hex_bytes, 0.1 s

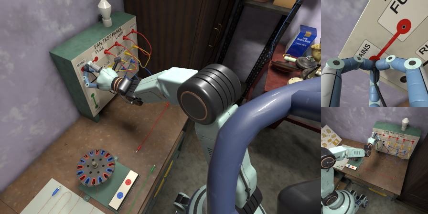R -283 487 584, -88 -1 47, 4 99 10, 5, tips 0 -11 132, 9 6 132, -9 5 133. Base. Camera 852, 4 77 63, 100 -5 0

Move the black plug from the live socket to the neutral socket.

8057FF7D8800800800FFF8008008007F67F37F0800800800800800800
